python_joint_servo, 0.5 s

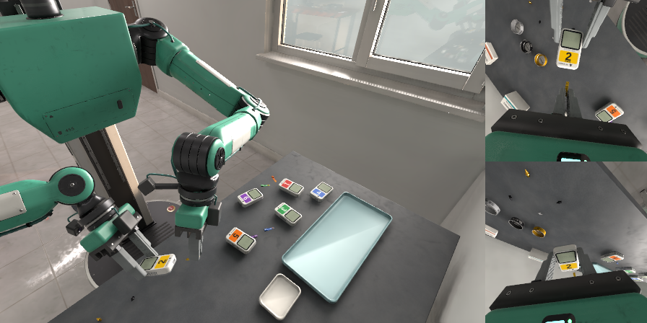R joints 76 42 -96 124 -148 71 -133, 564 -106 105, 63 17 -76, -60 72 -34, 44. L joints 62 17 -61 91 -118 88 -78, 633 -23 134, 16 -31 -94, -60 72 -34, 5. Torso joints 633. Camera 902 -141 589, -57 53 -63, 70 72 -2
right.servo_j([1.321, 0.734, -1.676, 2.169, -2.579, 1.241, -2.326])
right.gripper.move(0.044)
left.servo_j([1.083, 0.291, -1.060, 1.593, -2.064, 1.540, -1.360])
left.gripper.move(0.005)
torso.move(0.633)

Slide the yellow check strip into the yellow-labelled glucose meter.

right.gripper.move(0.030)
left.servo_j([1.078, 0.281, -1.070, 1.610, -2.074, 1.541, -1.335])
left.gripper.move(0.000)
